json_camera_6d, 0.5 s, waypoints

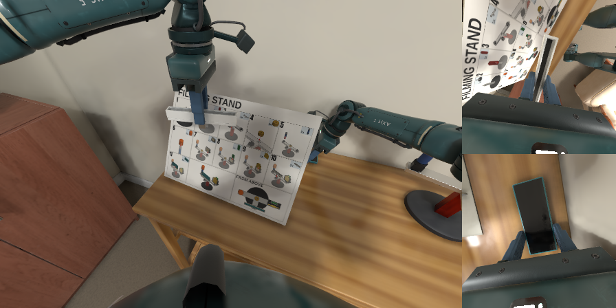R 293 0 693, -32 60 73, 35 -64 68, 58. L -62 -81 378, -1 74 68, -16 67 -73, 18. Base. Head -6 43. Camera 487, 0 -73 -68
{"right": {"position": [0.293, 0.000, 0.693], "rotation": [-0.880, -0.475, 0.009, 0.353, -0.641, 0.682], "gripper": 0.058}, "left": {"position": [-0.062, -0.081, 0.378], "rotation": [0.988, 0.109, -0.111, -0.155, 0.668, -0.728], "gripper": 0.018}, "base": [0.000, 0.000, 0.000], "head": [-0.099, 0.750]}

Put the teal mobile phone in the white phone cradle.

{"right": {"position": [0.312, -0.032, 0.621], "rotation": [-0.881, -0.474, 0.008, 0.352, -0.643, 0.680], "gripper": 0.048}, "left": {"position": [-0.062, -0.081, 0.377], "rotation": [0.988, 0.109, -0.111, -0.155, 0.668, -0.728], "gripper": 0.000}, "base": [0.000, 0.001, 0.001], "head": [-0.097, 0.750]}
